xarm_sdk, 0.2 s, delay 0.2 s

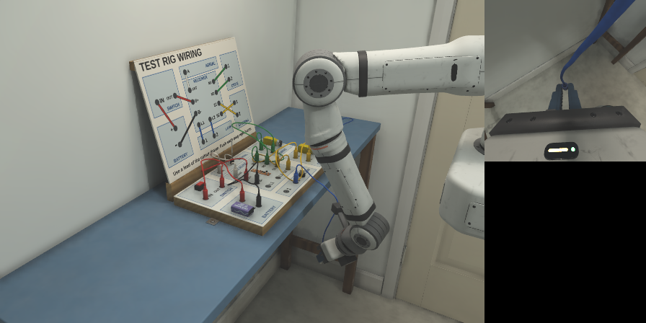R 423 29 636, 55 -31 -77, -49 -87 0, 10. Base. Camera 138 908 1346, 48 -77 -43, -85 -53 0
arm.set_servo_cartesian([422.5, 29.5, 636.5, 179.8, -39.2, -29.4])
arm.set_gripper_position(79)
base.move(0.0, 0.0, 0.0)

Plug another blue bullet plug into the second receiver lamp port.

arm.set_servo_cartesian([421.9, 29.8, 643.6, 179.7, -39.2, -29.4])
arm.set_gripper_position(2)
base.move(-0.2, 0.0, 0.0)
